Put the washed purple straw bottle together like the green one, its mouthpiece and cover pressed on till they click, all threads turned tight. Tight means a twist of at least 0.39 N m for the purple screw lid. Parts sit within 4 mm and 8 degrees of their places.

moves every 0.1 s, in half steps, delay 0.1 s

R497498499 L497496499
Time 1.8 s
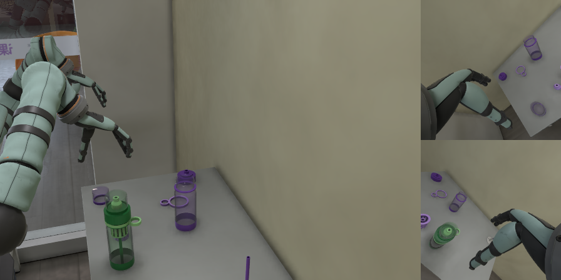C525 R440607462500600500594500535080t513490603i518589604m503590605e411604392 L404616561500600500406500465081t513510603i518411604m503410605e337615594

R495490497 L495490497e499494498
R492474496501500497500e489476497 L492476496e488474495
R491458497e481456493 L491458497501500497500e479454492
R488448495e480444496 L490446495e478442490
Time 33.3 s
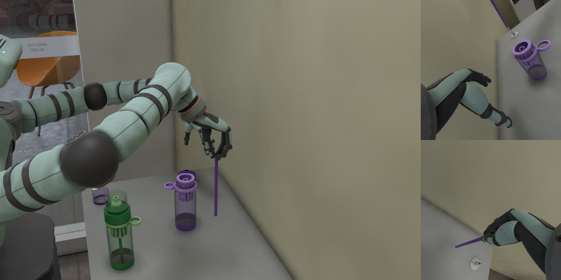C525 R499612481500600499599500510000t514535605i517546605m503547605e448578411 L489649558500600500425500566081t513508604i518413605m503412605e402618589

R466470576t498506498
R466474576
R466476576
R466480576t498507497
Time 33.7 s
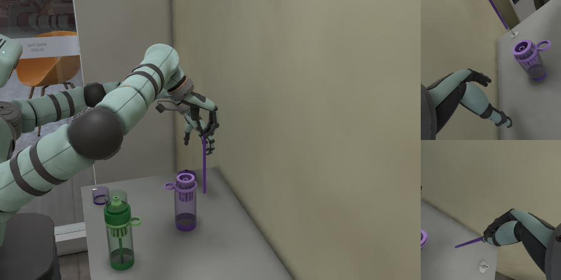C525 R492606498500600500599500510000t513535605i517546605m503547606e447574426 L489649558500600500425500566081t513508604i518413605m503412605e402618589

R469486567i500497499
R475490552
R482494535
R490496516
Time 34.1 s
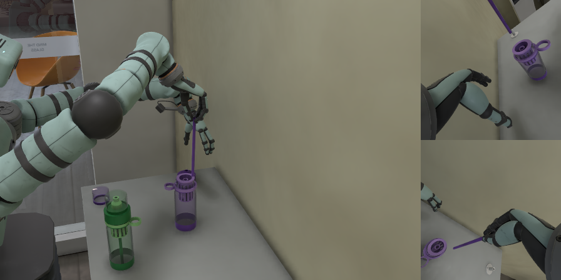C525 R486604512500600500599500510000t513535605i518545605m503547606e444572438 L489649559500600500425500566081t513508604i518413605m503412605e402618589

R495496504
hold
hold
R499498496
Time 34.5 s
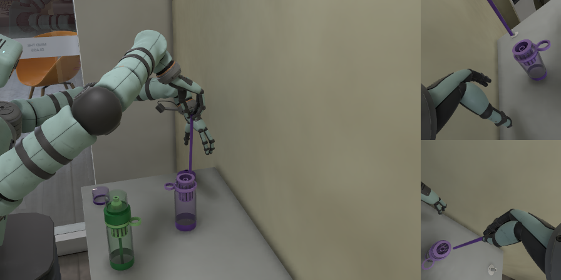C525 R486604514500600500599500510000t513535604i518545605m503547606e444572439 L489649559500600500425500566081t513508604i518413605m503412605e402618589

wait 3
R498498494
hold
R498496494
R499496496
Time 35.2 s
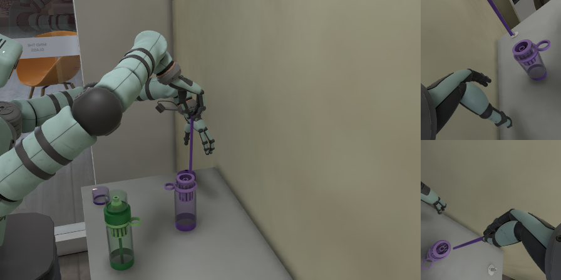C525 R486604513500600500599500510000t513535604i518545605m503547606e444572438 L489649559500600500425500566081t513508604i518413605m503412605e402618589

hold
hold
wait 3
R485508518496500499500
R472518538492500496500
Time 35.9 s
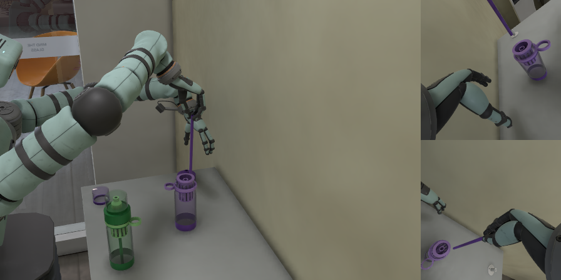C525 R486604514500600500599500510000t513535604i518545605m503547606e444572440 L489649559500600500425500566081t513508604i518413605m503412605e402618589

R472520543492500496500
R479520532495500497500
R488516514
R494514500
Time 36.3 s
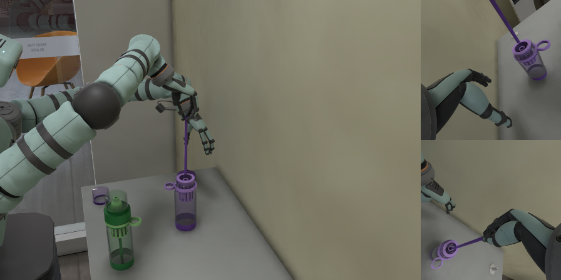C525 R481609522502600494599498510000t513535604i518545605m503547606e442573447 L488649559500600500425500566081t513508604i518413605m503412605e402618589

R498512494t499506498m500494498
R499510496500500500500
R499510498t499505499i500499500m500495498
R497512499t498504499
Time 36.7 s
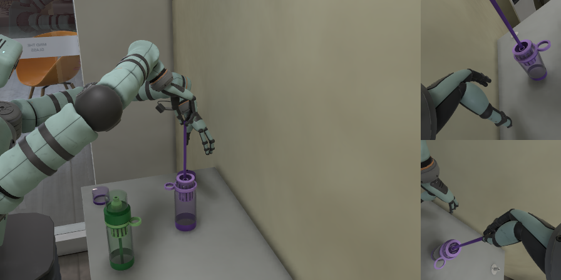C525 R481612522502600494599498510000t513535605i518545605m503547606e443574447 L489649558500600500425500566081t513508604i518413605m503412605e402618589

R497512497e511516501
R499512496
R499512496t499505498
R499508496
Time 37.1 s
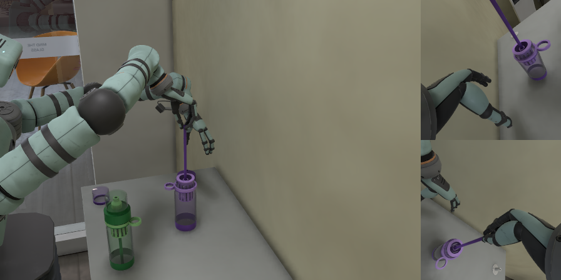C525 R481616522502600494599498510000t513535605i518545605m503547606e444576447 L489649559500600500425500566081t513508604i518413605m503412605e402618589

R499504496m501495497
R497504497
hold
Rt498506498
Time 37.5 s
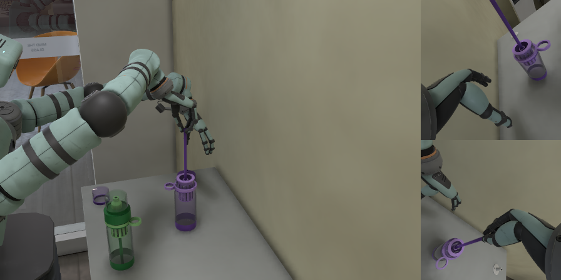C525 R480618522502600494599498510000t513535605i518545605m503546605e445577447 L489649559500600500425500566081t513508604i518413605m503412605e402618589

Rm500496498
Ri500498499
R499500496m500495498
R499518496
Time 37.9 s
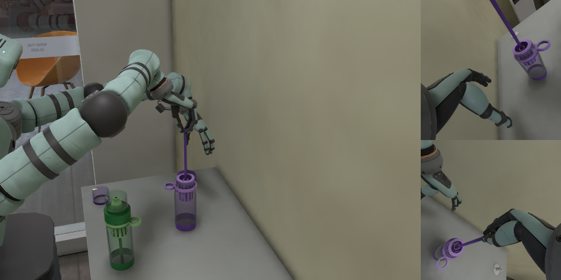C525 R480618522502600494599498510000t513535605i518545605m503547605e445577447 L489649559500600500425500566081t513508604i518413605m503412605e402618589

R499538498 L499496496501500502500
R499558498
R499572496t498506498m501494497
R499582496
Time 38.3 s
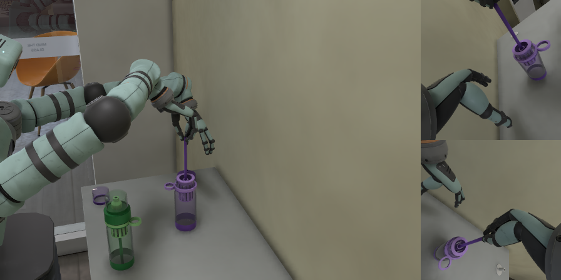C525 R481628522502600494599498510000t513535605i518545605m503546605e448582447 L489649559499600500425499566081t513508604i518413605m503412605e402618588

R497584497 L497496497
R497576497e520550504 Le504502494
R497564499e516546505
R497546497e510532505
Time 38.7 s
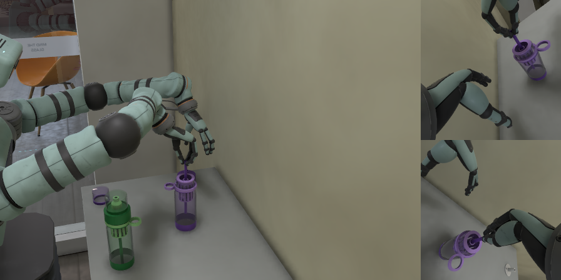C525 R481646522502600494599498510000t513535605i518545605m503546605e452592447 L489649559499600500425500566081t513508604i518413605m503412605e402618588

R497530497e508526504
R499514498e504516501
R499506496
R499502496
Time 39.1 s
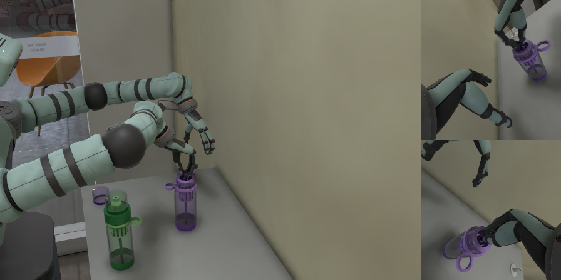C525 R480653522502600494599498510000t513535605i518545605m503546605e453595447 L489649558499600500425500566081t513508604i518413605m503412605e402618588

hold
hold
hold
Rt499503499i500499500m501497499 L490514516500486500500
Rt500501500i500499500m500499500 L486530536500474500500
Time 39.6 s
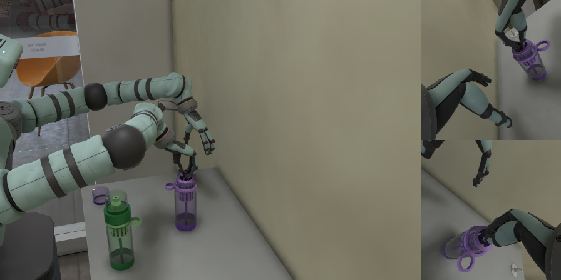C525 R481653522502600494599498510000t513535605i518545605m503546605e453595447 L488649559499600500424500565081t513508604i518413605m503412605e401618590

R497496499t500499500i500501500m500501500 L483536545500468500500
Rt500498500i500502500m500502500 L483538545502466499500e468508525
R497496499499502498500t500498500i500503500 L482540543502468499500e469506522
R499496496t500497500i500504500m500503500 L482538542500468500500
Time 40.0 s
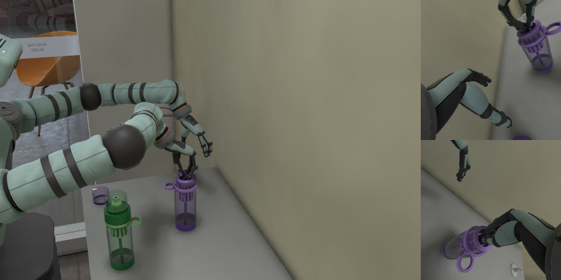C525 R481653522503600494599498510001t513533605i518546605m503548606e453594448 L485658569500600500410499545081t513508604i518413605m503412605e393620596

R499494496t499491500i500510500m500509499 L482540543500466500500
R499486496503500501500t499486499i500516500m500514499 L484540543500466500500
R503468491507496502500t500483499i500518500m500516499 L484540543500468500500
R507452481514494504500t500482499i500518500m500516500 L484540543502468499500
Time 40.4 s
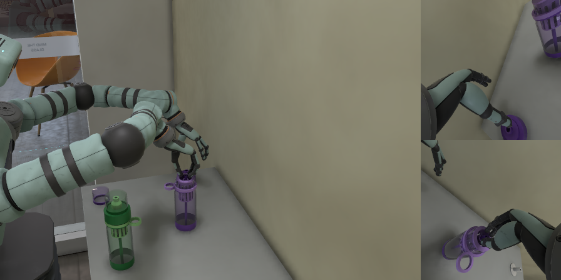C525 R481651522502600495599498510024t513523605i518559605m503559605e453593446 L482668579499600499402500521081t513508604i518413605m503412605e387622600

R513452469521492508500t500481500i500517500m500516500 L484540541502468499500
R521464460528488510500t500481500i499517500m501517500 L483540539500468500500
R527486453531486511500t500482499i499515499m501517500 L486536534500472500500
R527510453531486511500t500487499i500510499m500512500 L488528529502476499500
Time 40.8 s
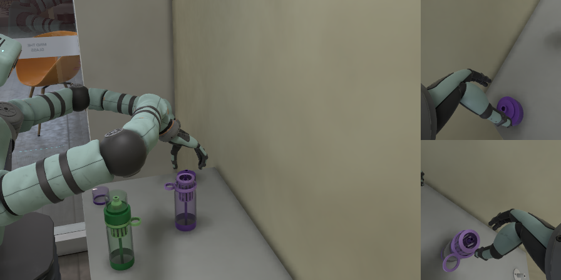C525 R484643516496599513598501518069t513500605i518582605m503580605e457595428 L478678589500600499400500497081t513508604i518413605m503412605e383625602

R520532464531488511500 L493514517502486499500
R512546473531488511500 L497504503
R510552478533486510500m500501500
R507554483533486510500 L497496497500500500500
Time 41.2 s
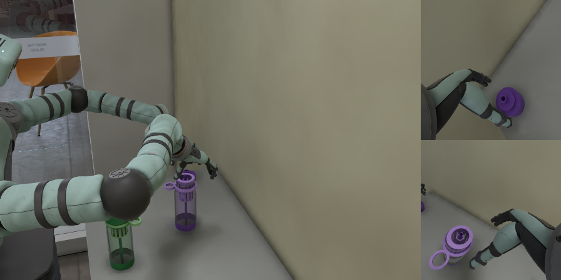C525 R488650509486593534596504528080t513490603i518589604m503589605e459610412 L478681592500600500401500488081t513508604i518413605m503412605e382626602

R506556486531488511500
R505556488531488511500
R503556491531488511500
R502556493533486510500
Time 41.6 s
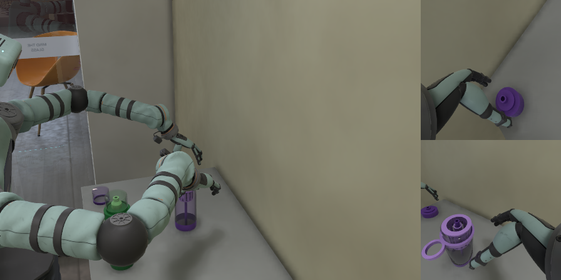C525 R490663507474581553592505538080t513490603i518589604m503590605e457626403 L477681592500600500401500488081t513508604i518413605m503412605e382626603

R501556496533486510500
R501556496531488511500e480580492
R501554496528488510500
R501548496526490508500
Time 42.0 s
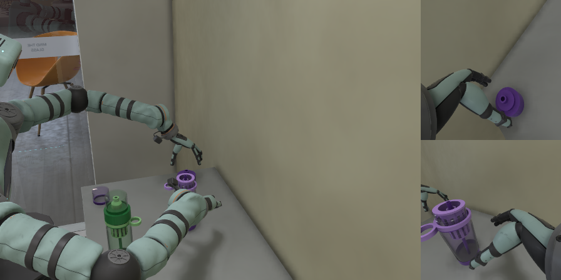C525 R490675507461564566587502549080t513490603i518589604m503590605e453642400 L477681592500600500401500488081t513508604i518413605m503412605e382626603

R499528498516496505500
hold
R496496499
hold
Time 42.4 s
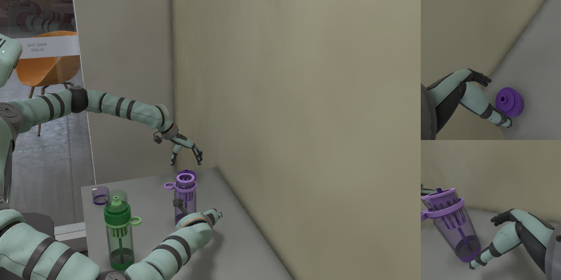C525 R490680507457556571586500551080t513490603i518589604m503590605e451648400 L478681592500600500401500488081t513508604i518413605m503412605e382626603

hold
hold
R498496501 L499496498
R496496501 L499496496
hold
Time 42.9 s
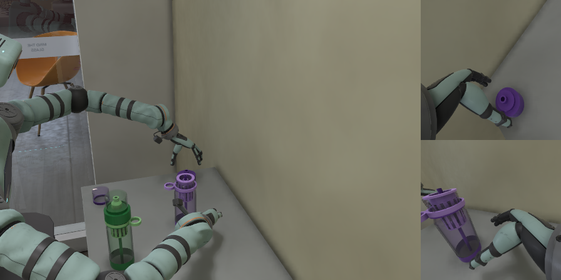C525 R490681507457556571586500551080t513490603i518589604m503590605e451648400 L478681592500600500401500488081t513508604i518413605m503412605e382626602

hold
hold
R488496514502498499500 L499512496
R478496528 L501528496
R472496538 L501540497
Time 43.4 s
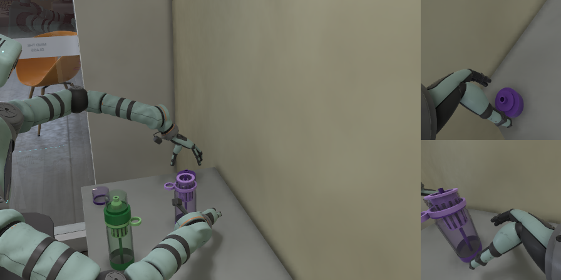C525 R488680509457556571585500552080t513490603i518589604m503590605e452649402 L478683591500600500401500488081t513508604i518413605m503412605e383627602

R470494543 L499544498
R470496545 L497538499
R472496543 L497526499
R475496533 L497514499
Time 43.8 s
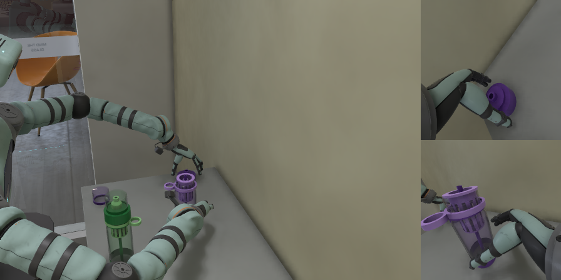C525 R483680519457556571585500552080t513490603i518589604m503590605e454648408 L478693591500600500401500488081t513508604i518413605m503412605e384632601

R480496523
R489496512
hold
hold
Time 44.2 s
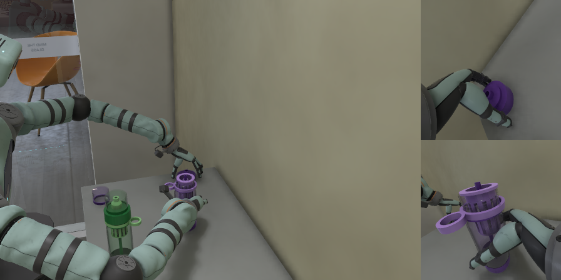C525 R480680524457556571585500552080t513490603i518589604m503590605e454648411 L478694591500600500401500488081t513508604i518413605m503412605e384633601

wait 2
Rt500507501i500497501m500497500 Lt500494501i500505501m500503500
Rt500512501i500492501m500492500 Lt500488501i500511501m500508500
Rt500515501i500489501m500488500 Lt500485501i500514501m500512500
Rt500512500i500488500m500488500 Lt500488500i500511500m500512500
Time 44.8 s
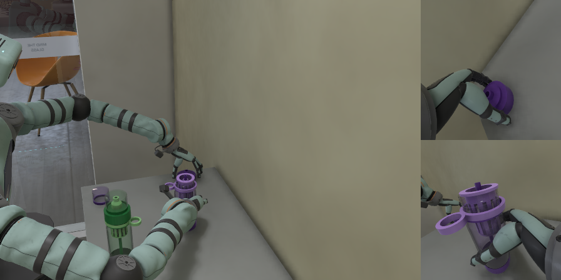C525 R480680523457556571585500552072t513499605i518583606m503584605e454648411 L478694591500600500401500488068t513500605i518421606m503418605e384632601

Ri500489500m500488500 Lt499500500i500498500m500512500
Rt500496500i500494500m500488500 Lt500490500i499504500m500502500
Rt500511499m500498499 Lt501468496i499517499m501507499
Rt502534494i499486499m500495499 Lt504451487i499530496m501513498
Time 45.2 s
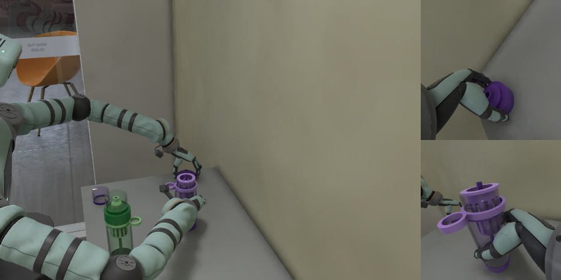C525 R480680523457556571585500552057t513502605i518572606m503572606e454648411 L478694591500600500401500488061t513498604i518424606m503424605e384632601

Rt504551484i499473495m500489498 Lt505448483i499534494m501518497
Rt505550481i499468493m500483497 Lt505448482i499536493m501520496
Rt505550479i499466491m501480496
Ri499467492
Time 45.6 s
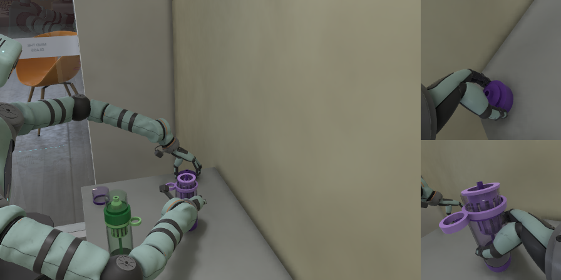C525 R480680523457556571585500552051t513509604i518571605m503574605e454648411 L478694591500600500401500488059t513495605i518424606m503424605e384632601

hold
hold
hold
R496500499 L499466496500490500500
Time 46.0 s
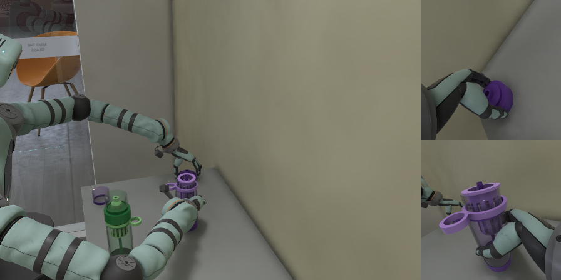C525 R480680523457556571585500552051t512509604i518571605m503574605e454648411 L478694591500600500401500488059t513495605i518424606m503424605e384632601

R496504499 L498434494500480500500
R497504497 L498418488500474500500e509456501
L500414481500468500500
L500414473501466502500
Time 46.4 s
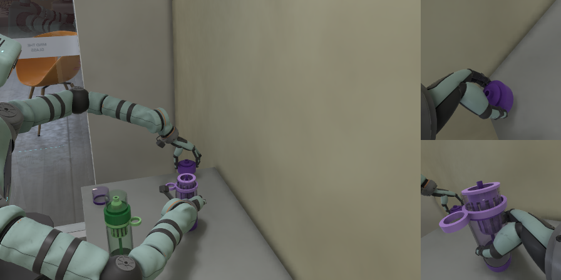C525 R480680523457556571585500552051t513509604i518571605m504574605e454648411 L478678589500600499405500469059t513495605i518424606m503424605e384624602

L501416464501464502500
L500420454500464500500
L500424448502466499500
L502430441500466500500
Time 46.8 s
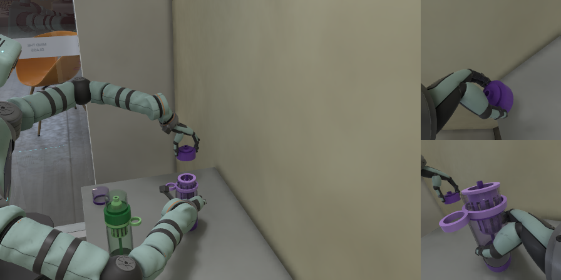C525 R480680523457556571585500552051t514509604i518571605m504574605e454648411 L478661580500600500416500445059t513495605i518424606m503424605e390615598

L503436436500464500500
L503442430501464502500
L501448426501464502500
L500454422500466500500
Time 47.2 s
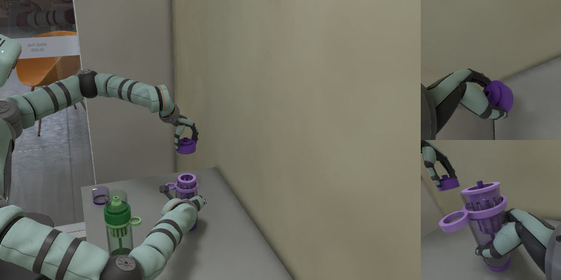C525 R480680523457555571585500552051t514509604i518571605m504574605e454648411 L479649565500600500434500425059t513495605i518424606m503424605e401606589

L501460420500466500500
L503468417500464500500
L502476415500464500500
L501482413500464500500
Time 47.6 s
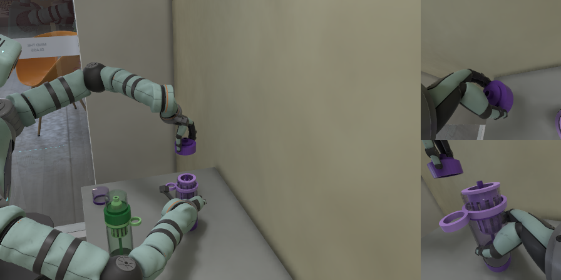C525 R480680523457555571585500552051t514509604i518571605m504574605e454648411 L480643547500600500456500410058t513495605i518424606m503424605e411596572

L501490411500466500500
L501500413500466500500
Re498504501 L501508418500468500500e524478393
L500512435500474500500e517482402
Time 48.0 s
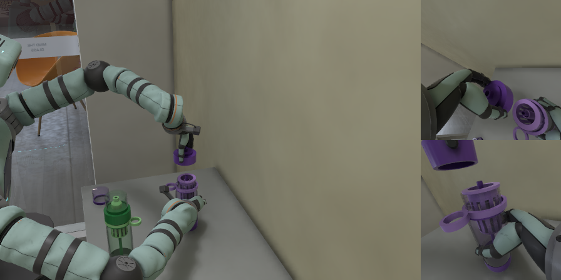C525 R480680523457555571585499552051t514509604i518571605m504574605e454648411 L481643528499600500481500402058t513495605i518424606m503424605e418589550

L500512454499480498500e509494430
L498508475499488498500
L498502492
L498498501
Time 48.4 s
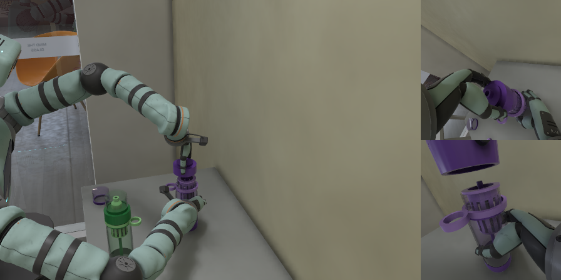C525 R480680523457555571585499552051t514509604i518571605m504574605e454648411 L481645521500600500491500400058t513495605i518424606m503424605e419588540

hold
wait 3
L497498503t506449481m500520496
hold
hold
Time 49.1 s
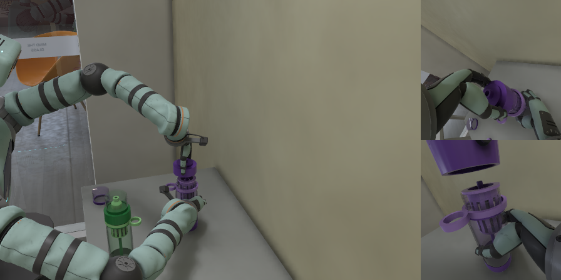C525 R480680523457555571585500552051t514509604i518571605m504574605e454648411 L481645521500600500491500400058t514495605i518424605m503424605e419588541

hold
hold
hold
hold
L503504501
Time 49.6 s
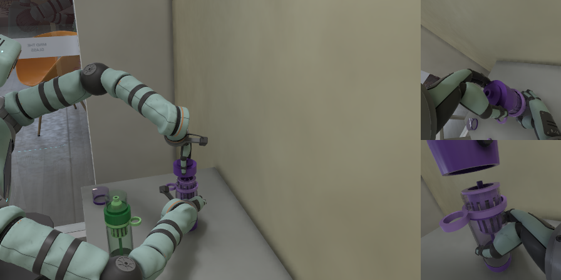C525 R480680523457555571585500552051t514509604i518571605m504574605e454648411 L481645521500600500491500400058t515495605i517424605m502424605e419588541

L506512500
L504518499
L500520500t503449482
L498520501
